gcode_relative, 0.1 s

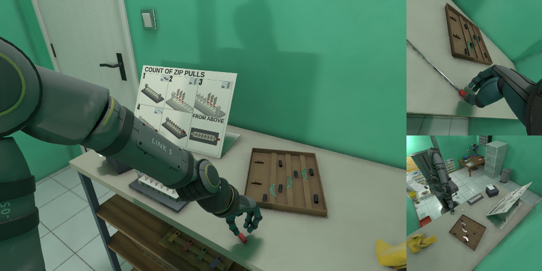R 452 -34 38, -1 -2 -100, 89 -45 0, 16, tips 13 25 104, 18 54 105, 4 54 105. Base. Camera 85 -219 507, 70 53 -48, 58 -81 -5

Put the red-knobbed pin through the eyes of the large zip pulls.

G91 G1 X0.2 Y-0.2 Z-5.7 A-0.2 B-0.2 C-0.3 S16.6
